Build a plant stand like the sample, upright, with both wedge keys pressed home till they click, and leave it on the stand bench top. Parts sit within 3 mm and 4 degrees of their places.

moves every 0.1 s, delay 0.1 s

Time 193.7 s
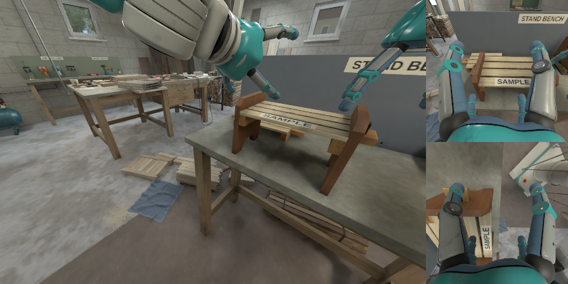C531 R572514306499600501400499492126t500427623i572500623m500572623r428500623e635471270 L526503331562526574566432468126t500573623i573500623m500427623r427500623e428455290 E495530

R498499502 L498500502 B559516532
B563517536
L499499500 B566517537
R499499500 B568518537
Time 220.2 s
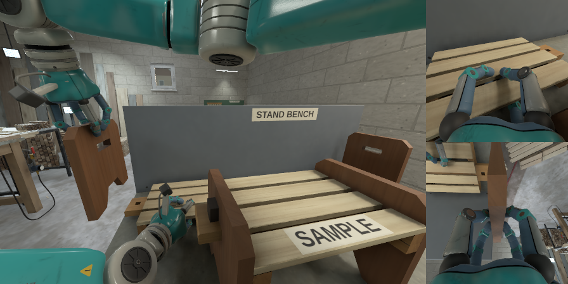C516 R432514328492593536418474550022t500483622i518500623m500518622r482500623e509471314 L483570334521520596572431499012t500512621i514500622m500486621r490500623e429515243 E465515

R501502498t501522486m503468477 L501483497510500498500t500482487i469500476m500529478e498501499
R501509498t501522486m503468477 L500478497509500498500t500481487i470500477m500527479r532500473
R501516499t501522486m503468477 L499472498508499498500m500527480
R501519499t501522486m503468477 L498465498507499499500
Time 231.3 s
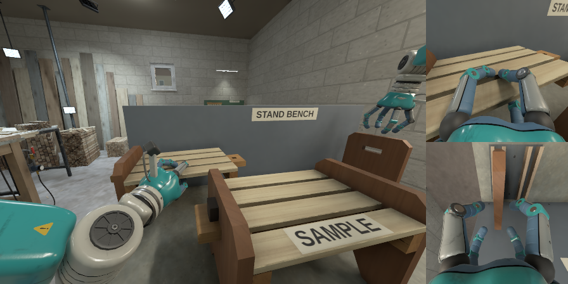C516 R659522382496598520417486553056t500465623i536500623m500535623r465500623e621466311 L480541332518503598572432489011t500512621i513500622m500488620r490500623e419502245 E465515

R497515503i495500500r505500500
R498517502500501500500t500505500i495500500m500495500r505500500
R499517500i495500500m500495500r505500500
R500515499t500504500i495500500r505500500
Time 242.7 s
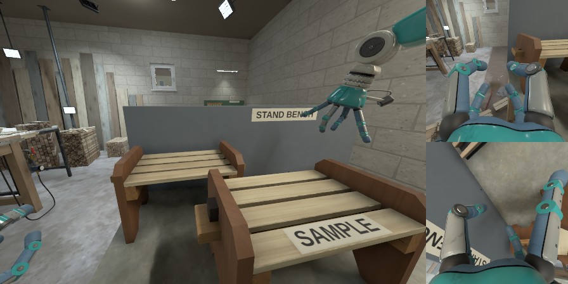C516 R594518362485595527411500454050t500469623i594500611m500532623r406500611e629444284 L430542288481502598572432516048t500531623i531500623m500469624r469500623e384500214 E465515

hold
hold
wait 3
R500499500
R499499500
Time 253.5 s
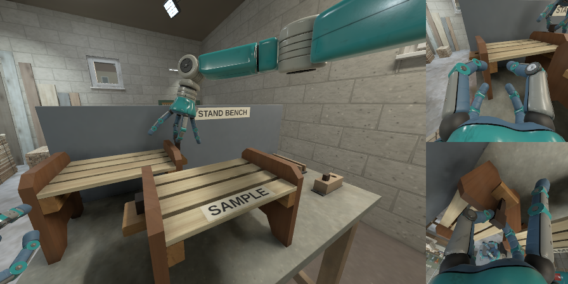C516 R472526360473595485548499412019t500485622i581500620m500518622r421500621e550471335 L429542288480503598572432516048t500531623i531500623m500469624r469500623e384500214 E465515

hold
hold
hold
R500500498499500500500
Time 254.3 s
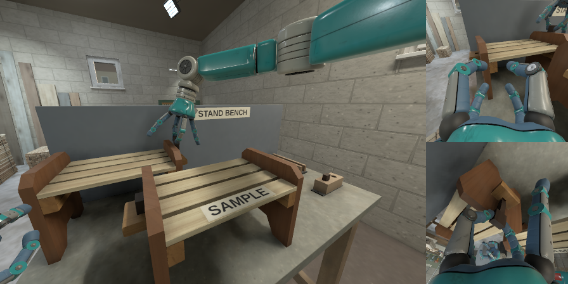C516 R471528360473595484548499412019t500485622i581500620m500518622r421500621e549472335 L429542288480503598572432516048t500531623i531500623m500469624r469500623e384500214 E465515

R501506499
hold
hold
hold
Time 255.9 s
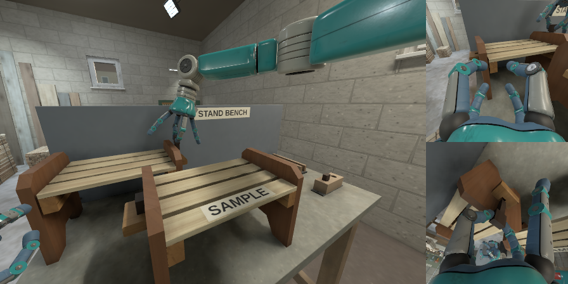C516 R471526360473595484548499412019t500485622i581500620m500518622r421500621e550472335 L429542288480503598572432516048t500531623i531500623m500469624r469500623e384500214 E465515

R499502498
R499505498r502500501
R500506498r503500501
R500506499
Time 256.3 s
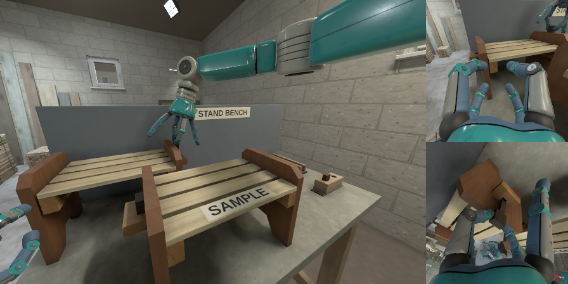C516 R471528360473595484548499412019t500485622i581500620m500517622r423500621e549473335 L429542288480503598572432516048t500531623i531500623m500469624r469500623e384500214 E465515

R500505499
R500503499
hold
hold
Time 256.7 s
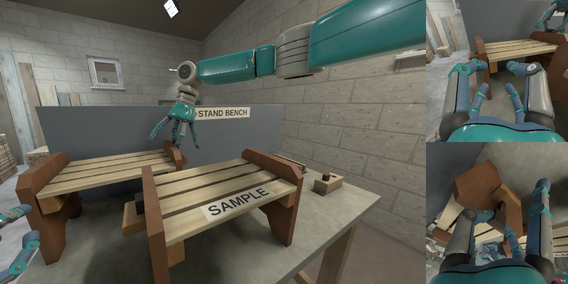C516 R471530360474595484548498412019t500485622i581500620m500517622r425500622e549474335 L429542288480503598572432516048t500531623i531500623m500469624r469500623e384500214 E465515

hold
R501501499
R501505499e500499500
R501510499
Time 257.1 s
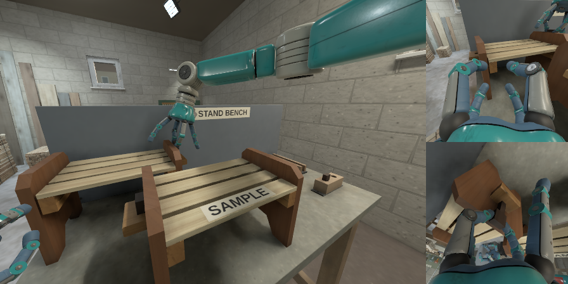C516 R471531360474595484548498412019t500485622i581500620m500517622r425500622e549474335 L429542288480503598572432516048t500531623i531500623m500469624r469500623e384500214 E465515

R500512499
R501513499
R501512499
R501510500
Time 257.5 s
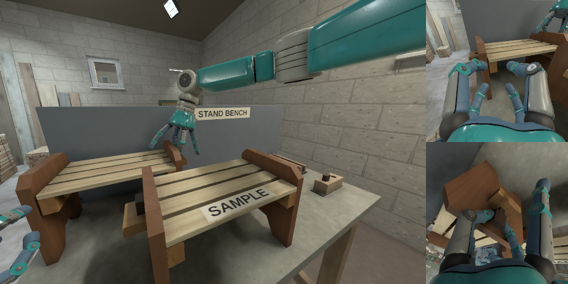C516 R471537360473595484548499412019t500485622i581500620m500517622r425500622e549477335 L429543288480503598572432516048t500531623i531500623m500469624r469500623e384500214 E465515

R502508500
R503509500
R504511501
R504511501
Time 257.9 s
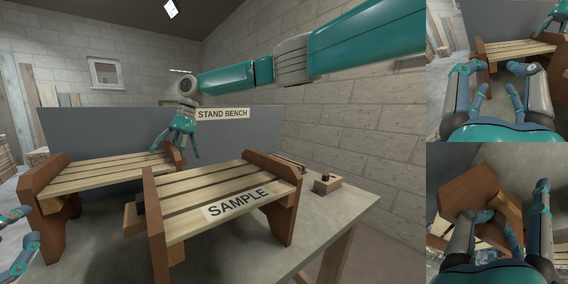C515 R470539360473595484548499412019t500485622i581500620m500517622r425500622e549478336 L429543289480503598572432516048t500531623i531500623m500469624r469500623e384500214 E465515

Rm500467477
hold
hold
R503508500500500499500
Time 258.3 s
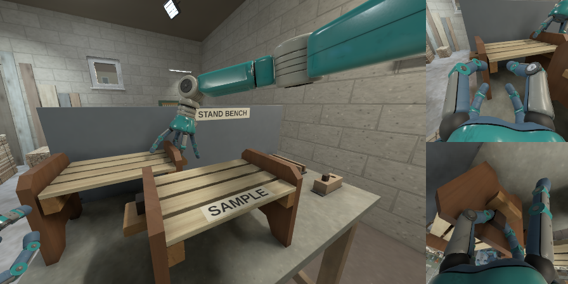C515 R470539360472595484548499412019t500485622i581500620m500517622r425500622e549478336 L429543289480503598572432516048t500531623i531500623m500469624r469500623e384500214 E465515

R503506500
R502503500
R502500500500500500500
R501497499
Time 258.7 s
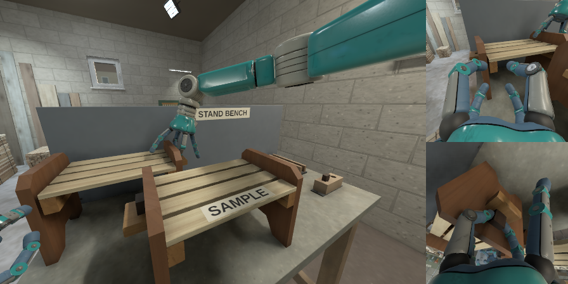C516 R471539360472595484548499412019t500485622i582500620m500517622r425500622e550478336 L429543288480503598572432516048t500531623i531500623m500469624r469500623e384500214 E465515

R501495499
hold
hold
hold
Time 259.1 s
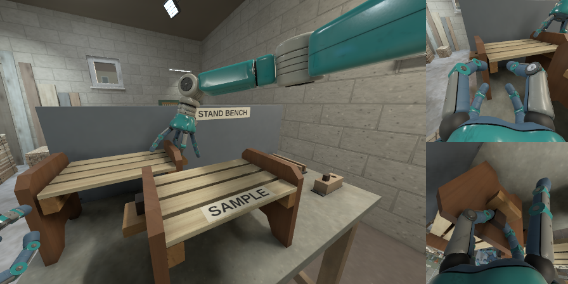C516 R471538360472595484548499412019t500485622i582500620m500518622r425500622e550478335 L429543288480503598572432516048t500531623i531500623m500469624r469500623e384500213 E465515

Rt500512493i502500499m500481490
R500497499t500501500i501500500m500499500
R500498499t500499500m500501500
R501499499t500498500m500503500
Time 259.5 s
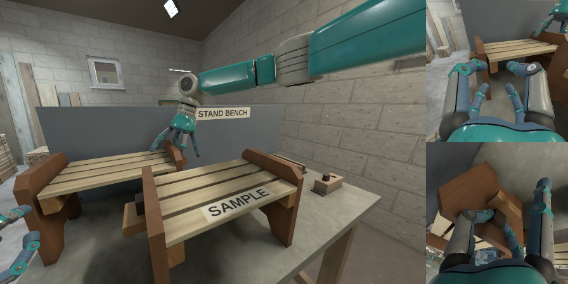C516 R471538360472595484548500412022t500483623i582500619m500519623r425500622e550478335 L429543288480503598572432516048t500531623i531500623m500469624r469500623e384500213 E465515

R501498499t500497499i499500500m500503499
R502496499t500492500i504500498m500508500r494500497
R503489500t500487500i509500494m500512500r486500493
R504482501i511500493r486500492
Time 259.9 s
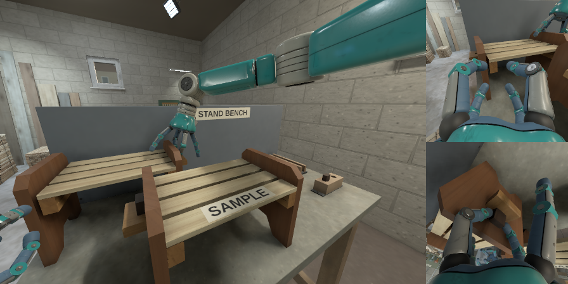C516 R471537360472595484548500412033t500477622i583500618m500524623r422500621e550477336 L429543288480503598572432516048t500531623i531500623m500469624r469500623e384500214 E465515

R507476502500501500500t500494500m500506500r489500493
R511474502500502500500i506500495r495500496e511484501 Le500501500
R522477502500506500500i506500495r495500496
R534483502500510500500r495500496
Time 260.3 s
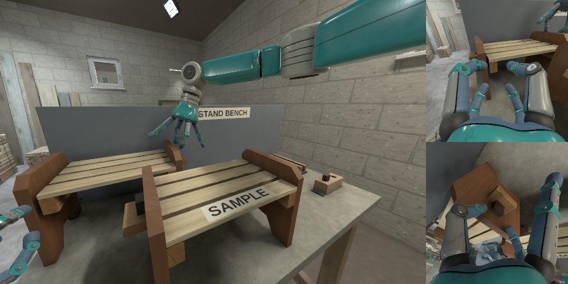C516 R475527361472595485546500411049t500469623i592500612m500532623r411500615e557471336 L430542288480503598572432516048t500531623i531500623m500469624r469500623e384500214 E465515

R546487503500514500500
R553490503500517500500
R555492502500518500500r497500497e554487491
R555495502499517500500r497500497e551487487
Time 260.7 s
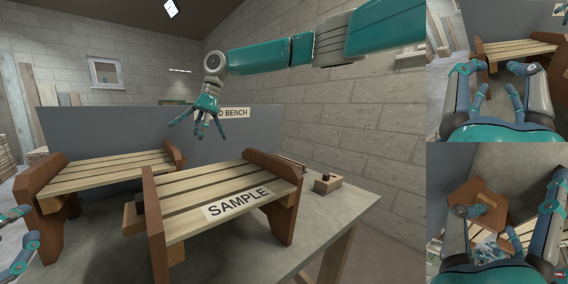C516 R495523363469595492525500403050t500469623i596500609m500532623r408500612e579465334 L429542288480503598572432516048t500531623i531500623m500469624r469500623e384500213 E465515

R555501502499517500500r497500497
R554507502500518500500r494500495
R554511503500518499500
R553513503500517499500
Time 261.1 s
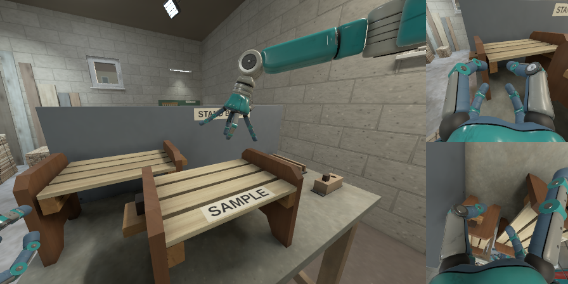C516 R519525364468595500498500400050t500469623i596500609m500532623r407500611e600463326 L429543288480503598572432516048t500531623i531500623m500469624r469500623e384500214 E465515

R552514502500517500500r498500498
R553514502500518500500
R553514502500518500500
R553514503500517500500
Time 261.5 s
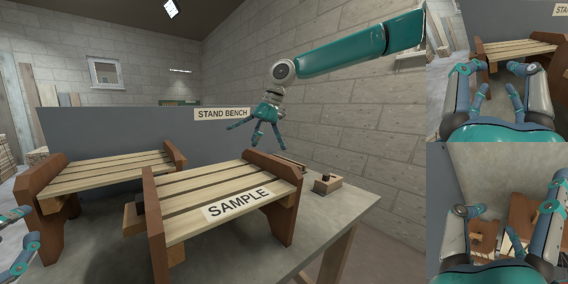C516 R542531366470595509471499404050t500469623i596500609m500532623r405500609e614461316 L429543288480503598572432516048t500531623i531500623m500469624r469500623e384500214 E465515

R553513503500517499500r498500498
R553514503500518499500
R553514502500518500500
R553514502500517500500
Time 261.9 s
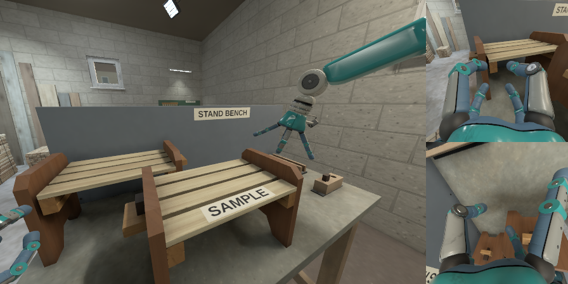C516 R565538368473595516446499416050t500469623i596500609m500532623r405500610e622457306 L429543288480503598572432516048t500531623i531500623m500469624r469500623e384500214 E465515

R553514503500517499500
R552514503500518499500
R552514503500518500500
R550516502501517500500
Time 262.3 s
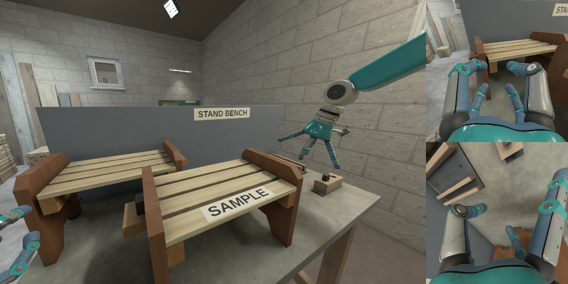C516 R588545369479595523426499433050t500469623i596500609m500532623r405500610e625455301 L429543288480503598572432516048t500531623i531500623m500469624r469500623e384500214 E465515

R544518502501516499500
R536518502500514499500
R524515501500509500500
R513512500500505500500
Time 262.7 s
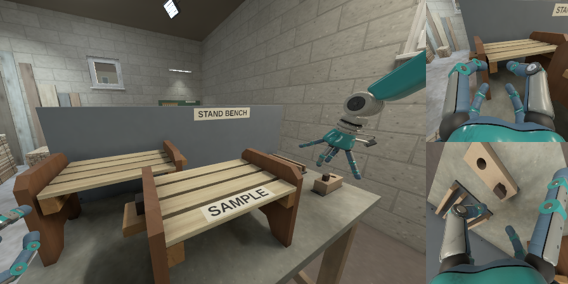C516 R606553371485595527413500451050t500469623i596500609m500532623r405500610e626456301 L429543288480503598572432516048t500531623i531500623m500469624r469500623e384500214 E465515

R505506500
hold
hold
R500504499500501500500t500503500m500496500r498500498
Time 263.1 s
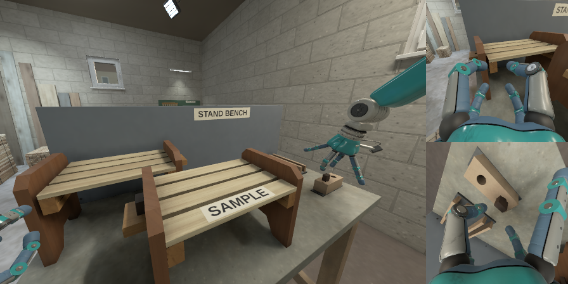C516 R608556371486595528411500454050t500469623i596500609m500532623r405500610e625457302 L429543288480503598572432516048t500531623i531500623m500469624r469500623e384500214 E465515

R500510499500502500500t500504500
R500515499500502500500m500496500
R500517499t500504500m500496500
R501516499t500504500m500496500r498500498
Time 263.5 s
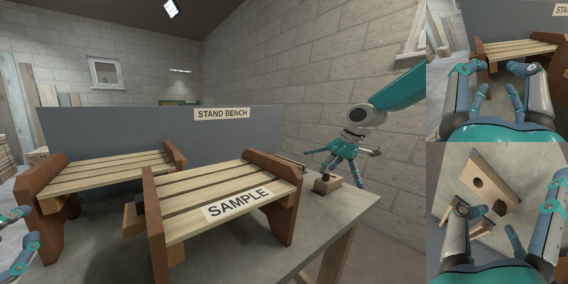C516 R608561371486595528410500456042t500472623i596500609m500528623r406500610e624460305 L429543288480503598572432516048t500531623i531500623m500469624r469500623e384500214 E465515

R501512499m500496500
R500506499t500504500m500496500
Rt500504500m500496500
Rm500496500
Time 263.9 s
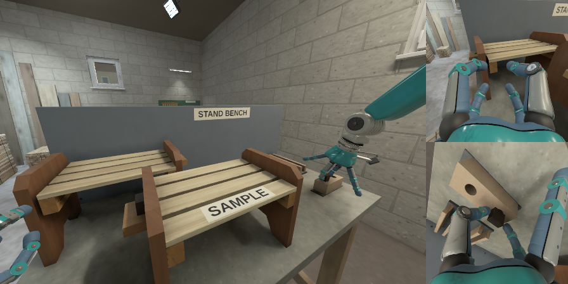C516 R608566371486595528410500456033t500477623i596500609m500524623r406500610e624462306 L429543288480503598572432516048t500531623i531500623m500469624r469500623e384500214 E465515

Rt500504500m500496500
Rt500504500m500496500
Rm500495500
Rt500504500m500495500
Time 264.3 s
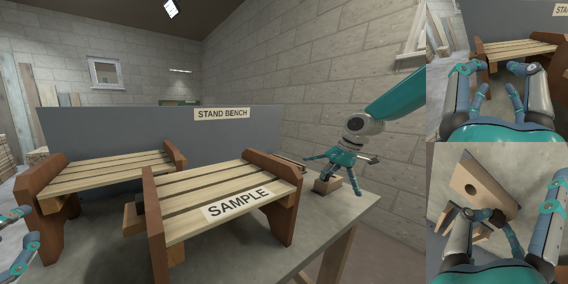C516 R608566371486595528410500456025t500482623i596500609m500520623r406500610e624462306 L429543288480503598572432516048t500531623i531500623m500469624r469500623e384500214 E465515

Rt500504498m500493497r498500498
Rt500513493i498500502m500480489r501500500
Rt500521486i495500504m500469478r503500502
R500498500t500523485i493500506m500468476r505500504
R500494500t500523485m500467476r504500503
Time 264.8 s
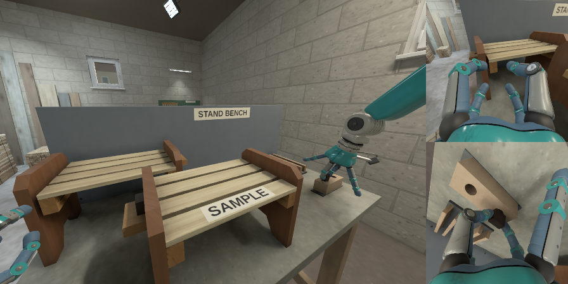C516 R608566371486595528410500456020t500484622i593500611m500517622r410500614e624462306 L429543288480503598572432516048t500531623i531500623m500469624r469500623e384500214 E465515

R501487500i495500504m500468477r503500502
R501478499500501500500t500522486i495500504
R500470499500502500500
R499464500500506500500
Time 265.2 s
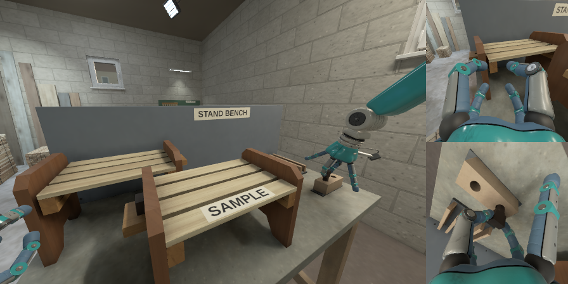C516 R608559371487595528410500457020t500484622i587500616m500517622r417500619e625458302 L429543288480503598572432516048t500531623i531500623m500469624r469500623e384500214 E465515

R499461498500510500500
R495461493500514500500i499500501r498500499
R489462487500517500500
R482464478500518500500
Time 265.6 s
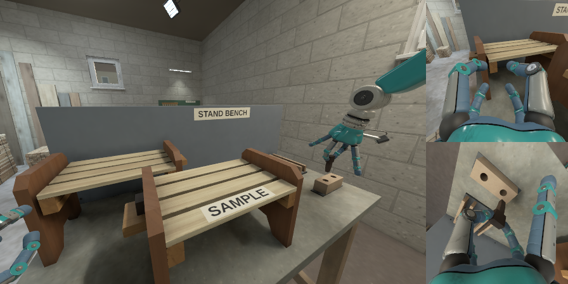C516 R607543369492595530404500473020t500484622i586500617m500517622r417500619e627450294 L429543288480503598572432516048t500531623i531500623m500469624r469500623e384500214 E465515

R476466470500518500500
R473468466500518500500
R472468465500518501500
R472468465500519501500e502489479
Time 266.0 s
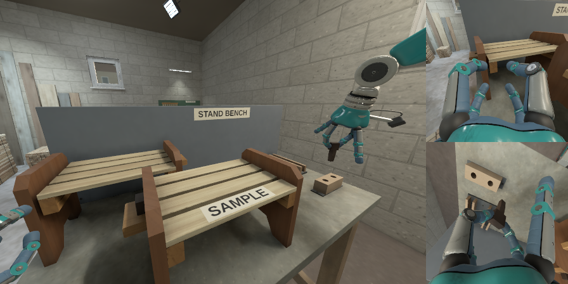C516 R596528356500595531400501499019t500484622i584500618m500517622r415500618e628441283 L429543288480503598572432516048t500531623i531500623m500469624r469500623e384500214 E465515

R472469465500518500500
R475472469500516500500
R480476474500514501500
R487484483499509501500
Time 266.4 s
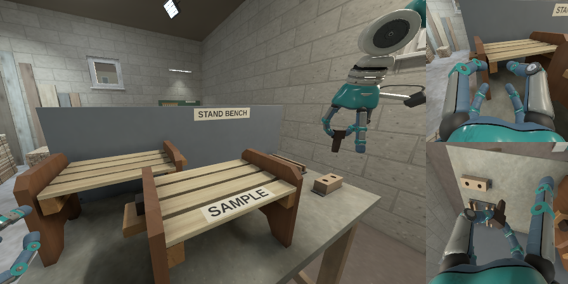C516 R585516341508595530403500524019t500484622i584500618m500517622r415500618e628438276 L429543288480503598572432516048t500531623i531500623m500469624r469500623e384500214 E465515

R494492492499504500500
R498497497
hold
R500499500
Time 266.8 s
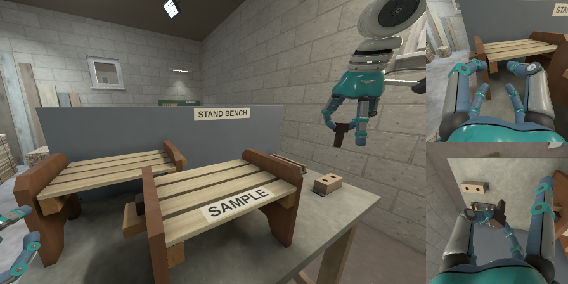C516 R583513338510595529405500530019t500484622i584500618m500517622r415500618e628438276 L429543288480503598572432516048t500531623i531500623m500469624r469500623e384500214 E465515

hold
B500500501
B501500508
B504500521
L500499499 B506500537
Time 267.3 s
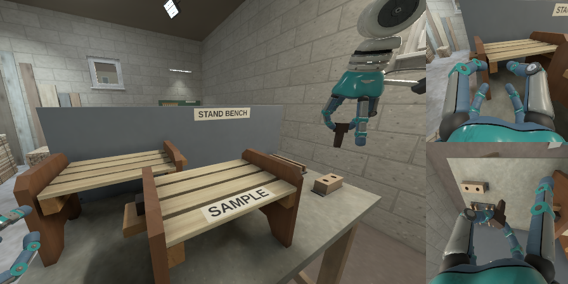C516 R583513338509595529405500530019t500484622i584500618m500517622r415500618e627438278 L429543288480503598572432516048t500531623i531500623m500469624r469500623e384500213 E465515

R499499501 B508501550
R498499501 B510502561
L499499500 B512503568
B512504570
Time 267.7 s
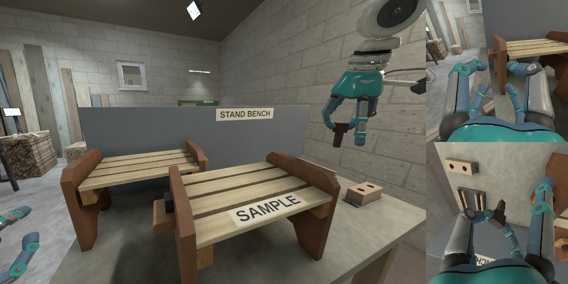C516 R582513338509595529405500530019t500484622i584500618m500517622r415500618e626438281 L429543288480503598572432516048t500531623i531500623m500469624r469500623e383500211 E465515

R499499500 B513506569
L500499499 B512508562
R500499500 B511509551
L501499500 B510511542
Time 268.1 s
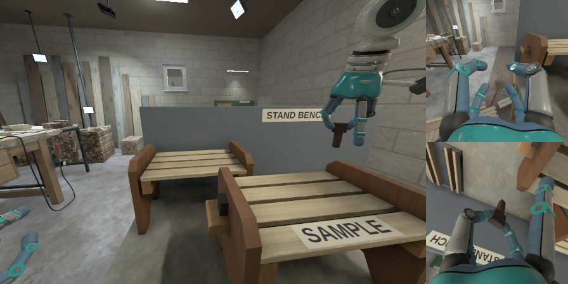C516 R582513338510595529405501530019t500484622i584500618m500517622r415500618e627438280 L429543288480503598572432516048t500531623i531500623m500469624r469500623e384500211 E465515

B508512533
R500499499 B506513521
B504514512
R503498498 L502498499
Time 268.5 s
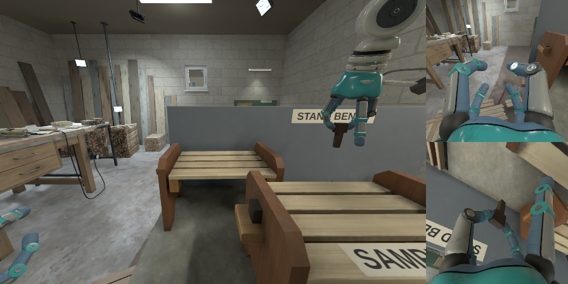C516 R582513338510595529405501530019t500484622i584500618m500517622r415500618e629438276 L429543288480503598572432516048t500531623i531500623m500469624r469500623e384500213 E465515

hold
hold
hold
hold
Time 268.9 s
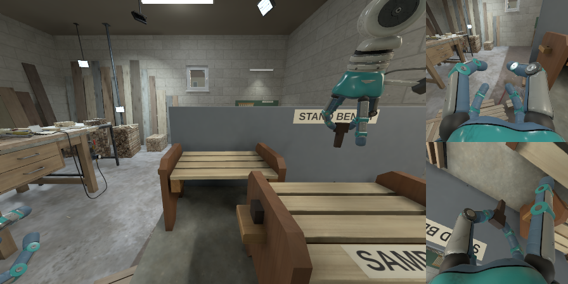C516 R583513338510595529405500530019t500484622i584500618m500517622r415500618e628438276 L429543288480503598572432516048t500531623i531500623m500469624r469500623e384500213 E465515

hold
R492498500500503500500 B500500500
R482498501500506500500
R468497503500510500500
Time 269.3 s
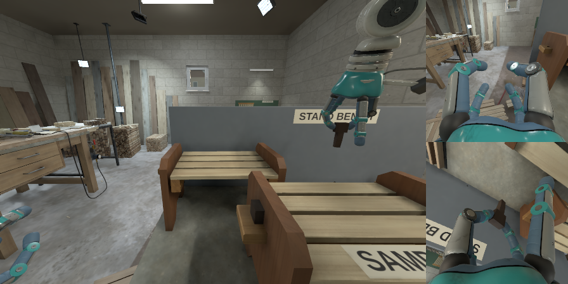C516 R580513338510595529406500533019t500484622i584500618m500517622r415500618e628439281 L429543288480503598572432516048t500531623i531500623m500469624r469500623e384500214 E465515

R455496505500514500500
R447496506501517500500
R445496505501518500500
R444496504501519500500e454548569
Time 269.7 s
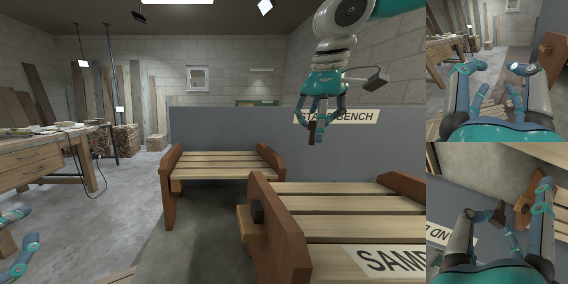C516 R561511340516595526415500552019t500484622i584500618m500517622r415500618e619457310 L429543288480503598572432516048t500531623i531500623m500469624r469500623e384500213 E465515

R444496503500519500500
R443496504500518500500e439521545
R444497504500518500500e438505533
R445496503501518500500e440492523
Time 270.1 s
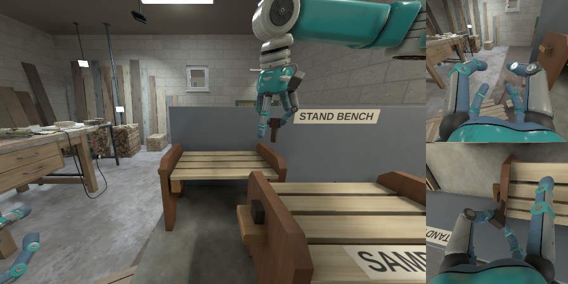C516 R536510342523595520433501574019t500484622i584500618m500517622r415500618e593467330 L429543288480503598572432516048t500531623i531500623m500469624r469500623e384500213 E465515

R445495503501518500500e442484515
R445495504501518501500e441482509
R445496505501518501500e442480503
R446496505501518501500e441478497
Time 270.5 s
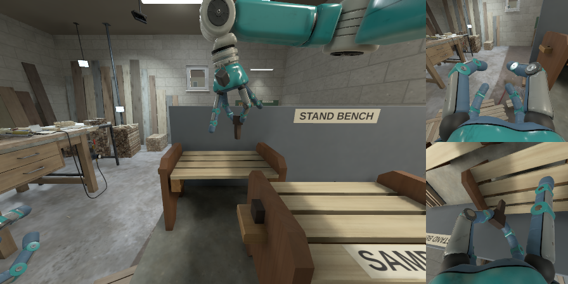C516 R512509343528595513456500590019t500484622i584500618m500517622r415500618e566459335 L429543288480503598572432516048t500531623i531500623m500469624r469500623e384500213 E465515

R446495504501518500500e441481492
R446495504501518501500e442490489
R446496505501518501500
R449498505500515501500
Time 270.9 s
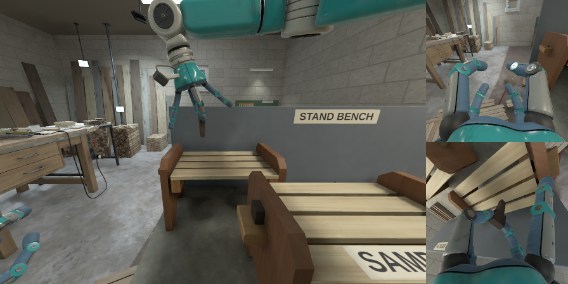C516 R488507345530595506482500598019t500484622i584500618m500517622r415500618e540455330 L429543288480503598572432516048t500531623i531500623m500469624r469500623e384500213 E465515

R452500503500512501500
R459505501501507500500
R466510501501503500500
R478514500
